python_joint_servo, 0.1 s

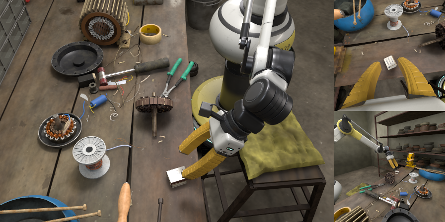R joints 58 53 124 -35 79 76, 295 -699 838, -38 -46 -80, -76 64 0, 51. Torso joints 15. Camera 570 -1017 1526, -47 44 -76, 69 72 -1
arm.servo_j([1.009, 0.919, 2.163, -0.618, 1.385, 1.323])
arm.gripper.move(0.051)
torso.move(0.015)

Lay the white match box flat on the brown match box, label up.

arm.servo_j([0.973, 0.836, 2.094, -0.628, 1.405, 1.352])
arm.gripper.move(0.091)
